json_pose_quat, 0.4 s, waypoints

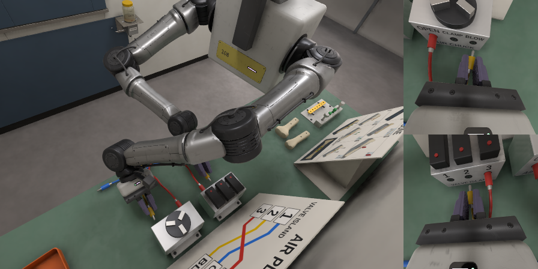R 413 156 54, 13 77 -63, 99 -16 0, 12. L 618 121 55, 13 76 -63, 99 -17 -1, 13. Base. Camera 722 325 714, -50 -34 -80, -67 73 11
{"right": {"position": [0.413, 0.156, 0.054], "rotation": [0.280, -0.688, -0.583, -0.330], "gripper": 0.012}, "left": {"position": [0.618, 0.121, 0.055], "rotation": [0.278, -0.692, -0.581, -0.327], "gripper": 0.013}, "base": [0.000, 0.000, 0.000]}

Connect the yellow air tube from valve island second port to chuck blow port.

{"right": {"position": [0.414, 0.169, 0.055], "rotation": [0.281, -0.687, -0.584, -0.329], "gripper": 0.000}, "left": {"position": [0.621, 0.132, 0.055], "rotation": [0.282, -0.671, -0.608, -0.317], "gripper": 0.000}}
